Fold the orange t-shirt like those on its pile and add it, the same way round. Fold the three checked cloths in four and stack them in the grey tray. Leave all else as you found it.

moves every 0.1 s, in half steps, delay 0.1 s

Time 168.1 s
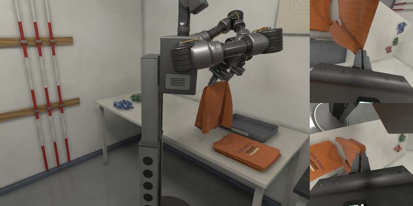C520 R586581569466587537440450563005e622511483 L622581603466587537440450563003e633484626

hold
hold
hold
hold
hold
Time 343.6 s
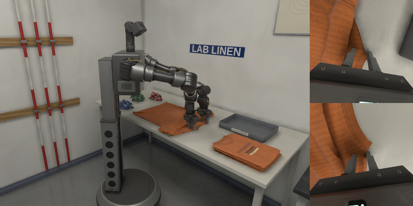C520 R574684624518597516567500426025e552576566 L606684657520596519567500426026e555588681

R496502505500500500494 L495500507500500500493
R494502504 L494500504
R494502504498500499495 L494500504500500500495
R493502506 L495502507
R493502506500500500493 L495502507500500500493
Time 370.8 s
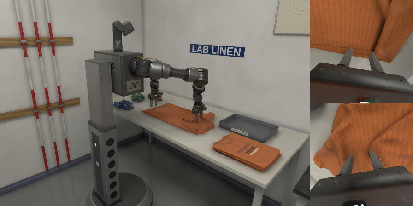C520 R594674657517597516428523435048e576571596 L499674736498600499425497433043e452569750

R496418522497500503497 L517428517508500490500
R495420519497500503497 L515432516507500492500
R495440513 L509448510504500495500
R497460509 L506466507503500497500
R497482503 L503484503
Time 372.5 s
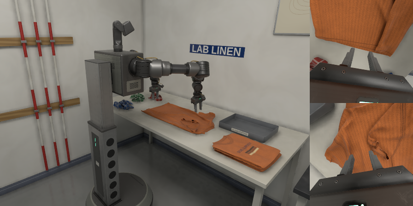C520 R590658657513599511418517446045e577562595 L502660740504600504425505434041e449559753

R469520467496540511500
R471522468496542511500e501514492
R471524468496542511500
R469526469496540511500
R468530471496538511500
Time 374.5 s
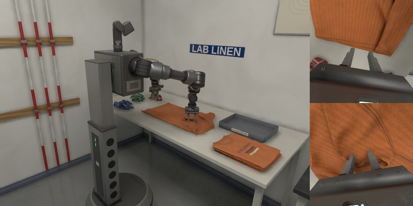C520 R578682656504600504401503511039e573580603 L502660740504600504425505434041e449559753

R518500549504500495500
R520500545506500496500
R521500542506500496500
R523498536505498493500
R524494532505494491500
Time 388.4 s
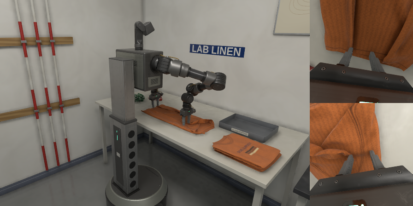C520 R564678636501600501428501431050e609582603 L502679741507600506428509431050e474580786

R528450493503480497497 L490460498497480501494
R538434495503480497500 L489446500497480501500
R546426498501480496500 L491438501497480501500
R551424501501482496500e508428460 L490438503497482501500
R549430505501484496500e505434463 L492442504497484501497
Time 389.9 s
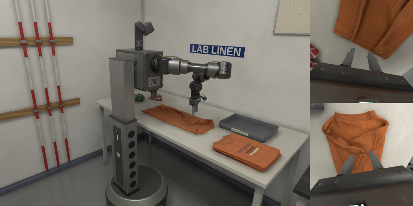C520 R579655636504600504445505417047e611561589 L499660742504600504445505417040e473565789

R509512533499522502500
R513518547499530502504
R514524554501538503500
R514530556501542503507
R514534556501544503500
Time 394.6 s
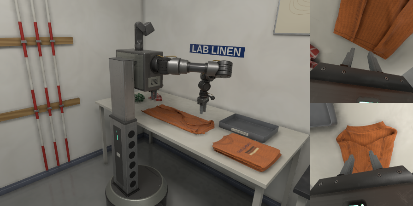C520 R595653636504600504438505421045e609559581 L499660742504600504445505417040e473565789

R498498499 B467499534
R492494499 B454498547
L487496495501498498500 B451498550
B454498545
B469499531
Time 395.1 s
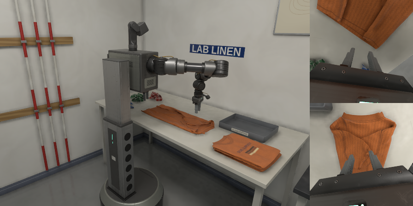C520 R583653641503600504448505415045e603558588 L475660734503600504456505411040e444565777

B485500514
R512508502 L513502505
hold
hold
hold
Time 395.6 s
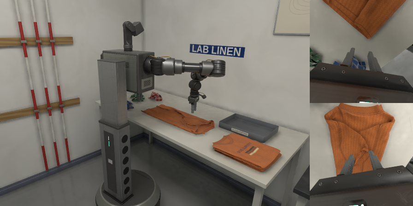C520 R578654642503600504453505412045e600559590 L465660729503600504461505408040e431565771

hold
hold
hold
hold
hold
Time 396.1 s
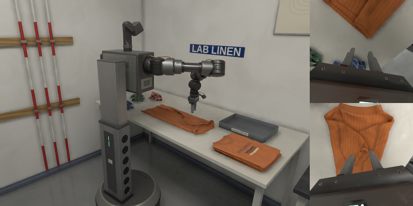C520 R578654641503600504453505412045e600559590 L465660729503600504461505408040e431565771

hold
R490498503500498500500 L503498503500498500500
R483500511501494498500 L509496510501494498500
R466500524501488498500 L521492518501490496500
R451498535503482497500 L529490526502484494500
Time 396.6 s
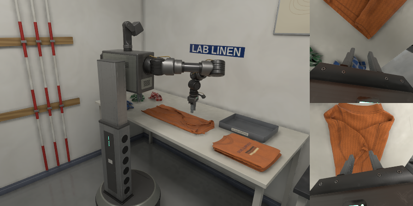C520 R576653642503600505455506411045e601559593 L466659729503600505463506407040e431565771

R432496547504474495500 L537488533500480494500
R421496552504470495500 L541488539501476492500
R417496557504470495500e486502625 L542488541501474492500
R417498559504470495497e479500633 L544490542503472492500
R417498559504468495500e467498637 L543492539503472492500
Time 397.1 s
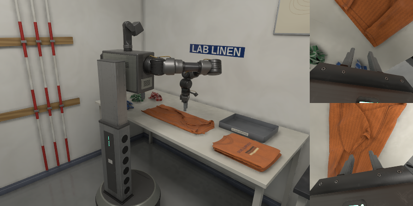C520 R561653653506600508473509404045e600560612 L474657737507600506478508403040e430563771

R417498559504468495500e453488640 L542494537503474492500
R419498560506468496500e449482635 L541494534502474490500
R416498561506468496500 L541494534502474490500
R416500561504468495500 L537496533501474492500
R418498562504470495500 L535496532503474492500
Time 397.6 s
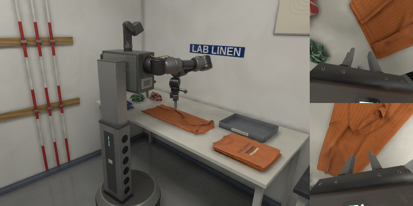C520 R542652667507599514499514401042e590558645 L484655745512599510501510400040e431562771

R422498561504470495500e419482605 L534498529503474492500
R422500561504470495500e415478599 L533500527503474492500
R422500561502472494500e412482589 L532500524501476492500
R420504562502476494500e412496578 L530502524500476494500
R422508561500478494500 L532506522500476494500
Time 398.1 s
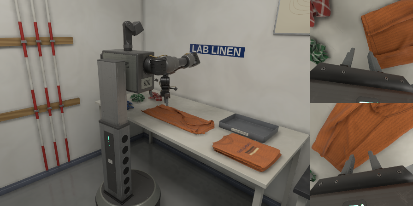C520 R522652684508598518525515404042e567555673 L493655753516598514524510404040e434563770

R426510562500478494500 L534508519502476494500
R424514562500478494500 L535512515502478494500
R424518562502478494500 L534514512501478496500
R424520562502478494500 L534516510499478496500
R426524562500478494500 L535518509499478496500
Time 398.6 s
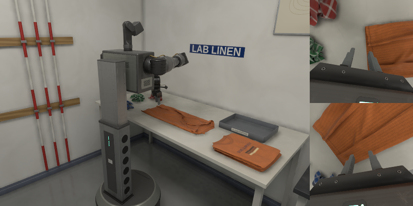C520 R504656699510598520543514411042e548559686 L501658756516597517542509410040e440566768

R425526564500478494500 L536520507500478494500
R425528564500478494500 L535524504500478494500
R428530563502478494500 L533526502500478494500
R430530562502478494500 L534526500500478494500
R434528557502480494500e429536512 L530524498501480496500
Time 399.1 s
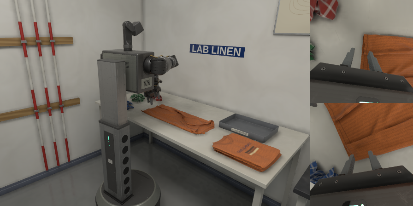C520 R487662714511597521559511420042e529565692 L509663758517596520558506419040e446572764

R445524550502482494500e450558503 L524522498501482496500
R461518537501486496500e472572494 L518516498501488498500
R477512523501492498500e491564490 L511510498501492498500
R490506509e494538493 L507504498
L503502499
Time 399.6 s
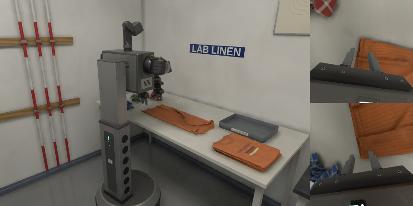C520 R477667723512597522568509427042e521576692 L514667758517596522567505426040e450575761

hold
R500500500
hold
L503500499
R503500499 L505500498 B500500503
R505500498 L506500496 B500500507
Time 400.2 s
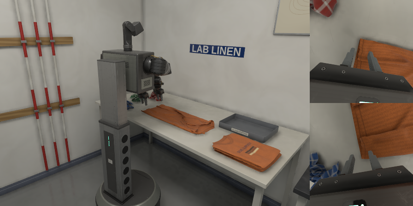C520 R476667724512597523568509427042e521578692 L514667757517596523567505426040e451575761

R507500498500502500500 L506498496500502500500 B500500511
R508500496 L510498495 B500500514
R512500496500504500500 L515500493500504500500 B500500516
R517500495500506500500 L523500489500504500500 B500500519
R522498493500506500500 L529500485500506500500 B500500521
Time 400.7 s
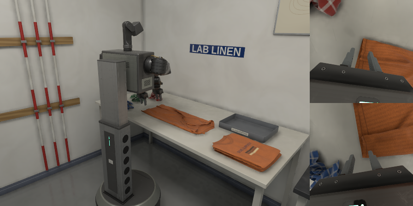C520 R474667724511597523570509429042e520578695 L511667759516596523569505428040e446576759

R524498492500506500500 L534498483500508500500 B500500522
R527500491500508500500 L537500481500508500500 B500500523
R529500491500510500500 L540500478500508500500 B500500524
R529500489500510500500 L542500479500508500500 B500500524
R531500490500508500500 L542500477500510500500 B500500523
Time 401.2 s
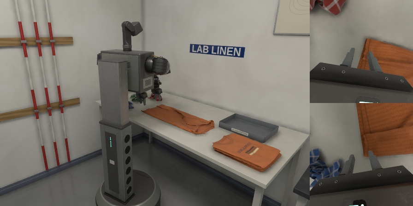C520 R472667725511597523571509430042e520578701 L508667760516596523571505430040e443576755

R533500491498508499500 L544500478500510500500e535496479 B500500522
R533500491498510499500 L544500478500510500500e535494479 B500500520
R531500492500510500500 L542498479501508498500 B500500518
R529500491500508500500 L539498480500508500500 B500500515
R526500493500508500500 L536500483500508500500 B500500513
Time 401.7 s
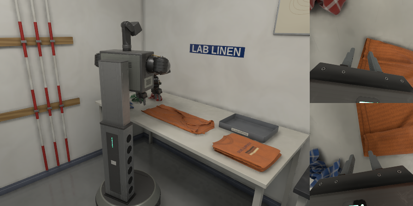C520 R472667725511597523571509430042e520579705 L509667760516596523571505429040e443575751

R524498494500506500500 L531500484500508500500 B500500509
R519500494500506500500 L526500486 B500500506
R517500495 L521498489500504500500
R512500496500504500500 L516500491500504500500
R510500497 L513500494
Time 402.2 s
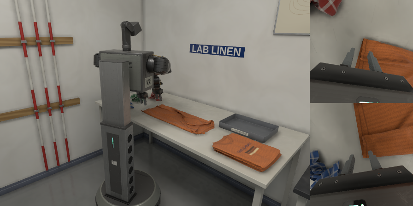C520 R475667724511597523569509429042e522579706 L512667759516596523569505428040e445576747

R508500496 L510500495
hold
hold
hold
L500500500
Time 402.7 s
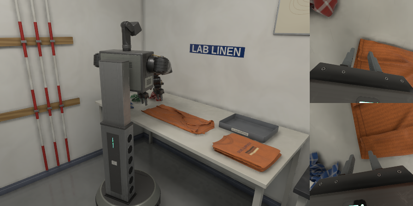C520 R476667724512597523569509428042e524579706 L514667758517596522568505427040e447576746

R501504498498500499500 L501504498
R503512499497502497500e486492503 L503512497499502497503
R505524498494504493500e475488506 L504524495496502492500
R508532496491504490503e466486507 L504534495495504490504
R508540496487504489500e456494505 L505540493494504487500
R508542496486504486500e457504501 L507542494494506487500
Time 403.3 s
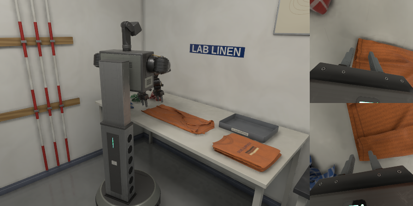C520 R478672723516597518567502426042e520577707 L515672757521596520567501426044e445579746

R505540498491504490500 L504540495495504492500
R503538497 L503538497
R501534498 L501532498
R503528499 L501528498
R500522500 L500522500
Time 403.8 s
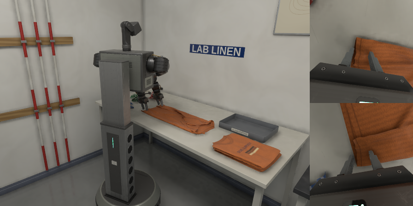C520 R478682723522597512566495425045e513582706 L515682756526595517565495424044e443586745

R500516500500500500500 L500516500
R498510499 L500508500
R500504500500500500497 L500504500
R500504500500500500509
hold
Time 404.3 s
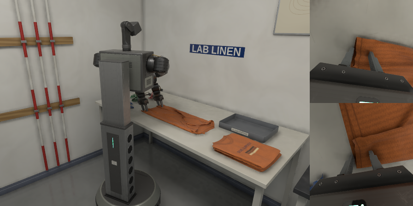C520 R478684723522597512566495425045e513583706 L515684756526595517565495424044e443588745

hold
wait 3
R501504496499500502494 L501502498500500500494
R504504495499500502490 L503502497500500500490
R507504494500500500490 L506502496500500500490
R507502494500500500490 L506502496500500500492
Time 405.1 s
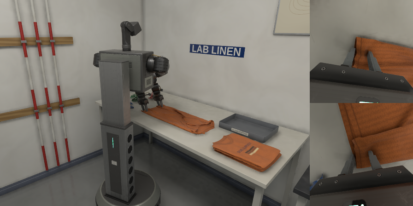C520 R479684722521597512566495425034e513583706 L516684755527595517565495424034e444588744

R507504494 L507502494
R507504494500500500490 L504502495500500500494
R506504496500500500495 L507502494
R507504494500500500490 L504504495500500500494
R507504494 L507504494
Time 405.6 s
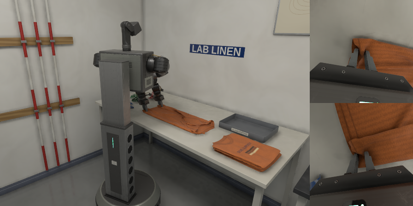C520 R480684721522597512566494425015e515583706 L517683754527595517565495424015e445588744

R507504494500500500493 L505504493499500502493
R507504492500500500493 L507502492499500502493
R510504491 L507504492
L507504494
hold
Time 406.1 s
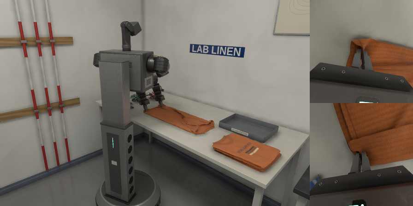C520 R481683719522597512566495425006e516583706 L518683753526595516565495424006e446588742

hold
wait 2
R503500499 L501498498
R503494499 L501492498
R503482497501500503500 L503480499
R504468495501500503495 L503468497
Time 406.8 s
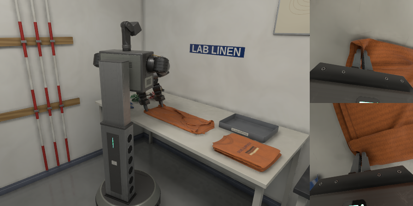C520 R482683719522597512566495425005e517583706 L519683752526595516565495424006e446587743

R505454493 L505454493
R507444494e509444512 L507446492500500500495
R507442492e506432513 L508442490498500499500
R510440489497500501500e507430511 L510442491496502499500
R509442486e508436507 L511442487
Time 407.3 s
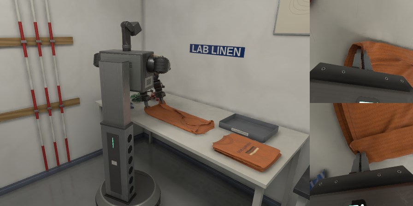C520 R483673718521597513566496425003e519573708 L520673751527595516565495424004e446581745

R513442488496500501500e504428506 L511442487496502501500
R514444486 L514442484496500501500
R514444484496502501500 L514444486494500500500
R512450485496502501500e513448498 L514450484
R511458487e501442498 L511460487496502499500
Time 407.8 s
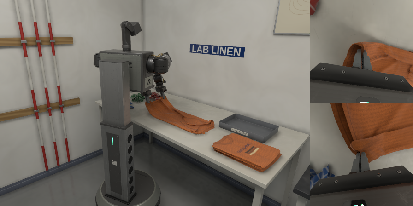C520 R486659714520597511566495425003e522558709 L523659748527595513565492424004e447573747

R510472491e494452498 L508470490
R505480493498500499500 L504480495
L503492497
L503498499
R502500501
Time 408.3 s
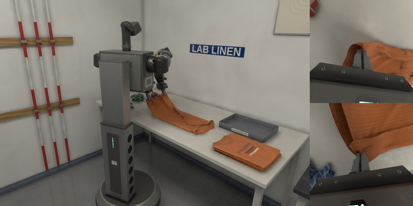C520 R487652712520598509565493425003e522549708 L525652746528595511564490424004e448569747

hold
hold
hold
hold
L497500501
hold
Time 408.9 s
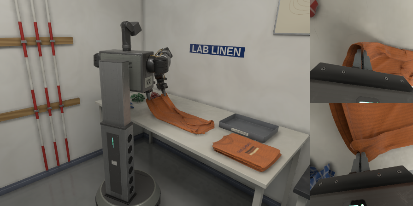C520 R488652713520598509565493425003e522549708 L525652746528595511564490424004e448569747

hold
hold
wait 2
R504500495 L504500495498500499500
R510498489499500502500 L510498489497502497500
R521498478501500504500 L522498476493504491500
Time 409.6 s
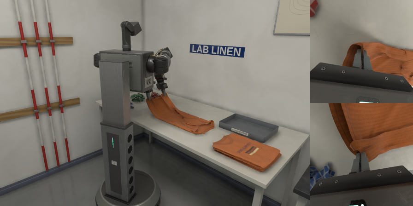C520 R488652712520598509565493425003e522549708 L525653745528595510564489424004e448569747

R529496466499500508500 L529496466492506486500
R536496460499498508500 L536496460490506481500
R539496457499498508500 L539496459490506481500
R539496459499498508500 L539496459488506481500
R533498461499500508500 L535496462490506481500
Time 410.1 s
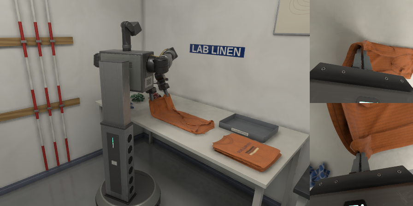C520 R496651703514599509566498425003e536549706 L533652736540591501558475422004e447573747

R526498469500500506500 L528496470492506486500
R518498479 L518498481495504490500
L508498490
L501500496
hold
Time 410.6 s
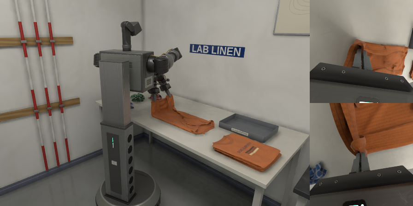C520 R500651699511599509566500425003e542549704 L537651732547588496554468422004e446576747

hold
hold
hold
R500496500 L500496500
R500484500e500482500 L500482500e500480500
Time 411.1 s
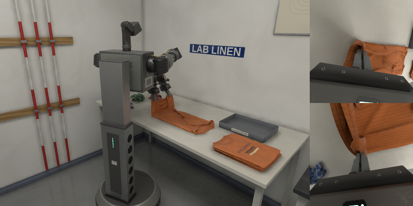C520 R500651699511599509566499425003e542549704 L537651732547588496554468422004e446576747

R500466500e500464500 L500464500e500462500
R501448498e500446500 L500448500e500446500
R499440497e503440499 L499442497e499442502
R499440497e503440499 L499440497e499444502
R498444499e503444499 L498442499e499446502
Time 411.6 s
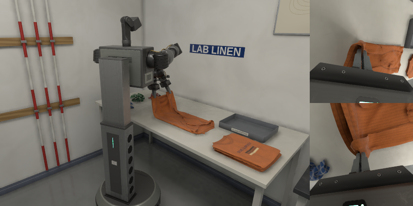C520 R500640698511599509567500425003e542538704 L537640732547588496554468422004e446564747

R500450500e503450499 L499448502e500452500
R499456502e502456501 L499456502e500456500
R500472500e502470501 L500472500e501466498
hold
hold
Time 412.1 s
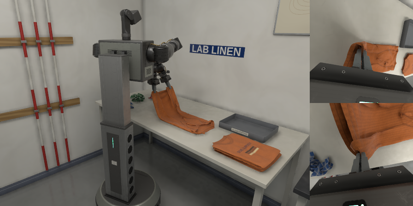C520 R500631698511599509566499425003e542529704 L537631732547588496554468422004e446555747

hold
hold
hold
hold
hold
hold
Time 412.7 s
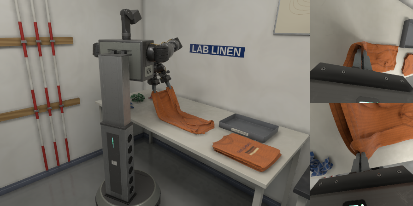C520 R500631698511599509567499425003e541529704 L537631732547588496554468422004e446555747

R503496497502500505500 L506496496498500499500
R508492490505498510500 L510494491495502496500
R515490482507498515500 L517490483493502495500
R519488477508498520500 L519488477494504493500
R518488479506498519500 L521488478493504495500
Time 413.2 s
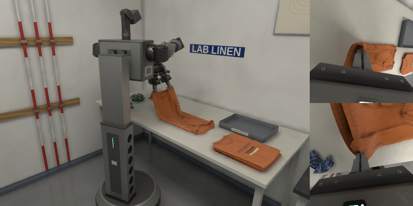C520 R501630697506599512567505426003e547529702 L538630731548587494553466422004e446556747

R514490484505498515500 L515490482495504496500
hold
R501498498 L501496498499500497500
L497498501
R498498499500500500500
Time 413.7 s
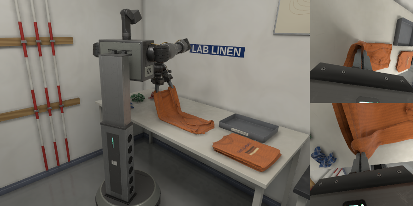C520 R504629694496599515567514427003e559530696 L542629727550586490550462422004e447556746

hold
hold
R500500500 L500500500
R497500503 L497500503 B500500499
R497500503 B500500497
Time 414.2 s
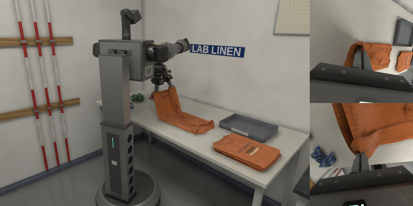C520 R504628694496599515567514427003e559530696 L541629727550586490550462423004e447556746

R497500503500498500500 L495500502 B500500495
R497500501 L497500501500498500500 B500500494
R497500501 L497500503 B500500492
R495500502500498500500 L493498506500498500500 B500500491
R492500505500496500500 L488498510500498500500 B500500489
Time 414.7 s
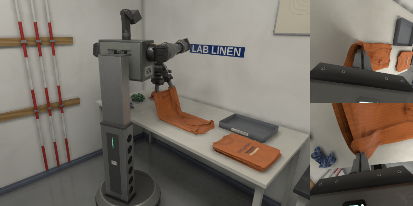C520 R505629693496599515566514426003e560530694 L542629726550586490550462422004e449556746

R488498509 L484498513498496499500 B500500488
R488498510502496501500 L484500515498496499500 B500500487
R488498510502496501500 L483500517500494500500 B500500486
R488500510499494502500 L481500517500494500500 B500500484
R487500512499494502500 L478500520500494500500 B500500483
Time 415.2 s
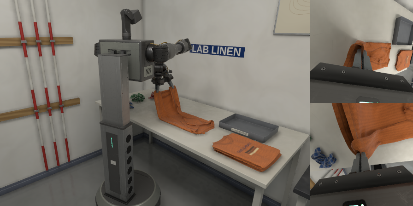C520 R505628693496599516565514426003e561530689 L543628725550586489549461422004e451556749

R486500514500494500500 L477500521500494500500 B500500482
R482500515500492500500 L474500525500494500500 B500500481
R479500516500492500500 L473500526500492500500 B500500479
R479498516502492501500 L471500528500492500500 B500500479
R480498518502492501500 L471498528500492500500 B500500478
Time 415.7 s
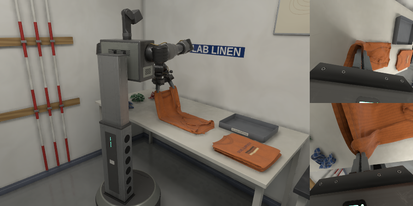C520 R506629692496599515565514425003e562531683 L544629724550586489548462421004e453557753

R479500518500490500500 L467498531500492500500 B500500477
R478500520500490500500e476494514 L467498531500490500500 B500500476
R476500519500490500500e477494515 L464500534500490500500 B500500476
R475498521500490500500 L464500534498490499500 B500500475
R475500521500490500500 L464500536500490500500 B500500475
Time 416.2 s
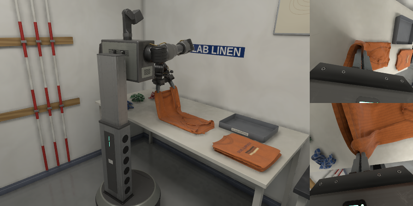C520 R507628692496599515564514425003e562530676 L545628723550586489548462421004e456557757

R475500523500490500500 L462500535500490500500 B500500474
R475500523502490501500 L464498536500490500500 B500500474
R472498524502488501500 L460500539500490500500 B500500473
R473500522500488500500 L460500539500488500500 B500500473
R472500524500488500500 L458500538500488500500 B500500474
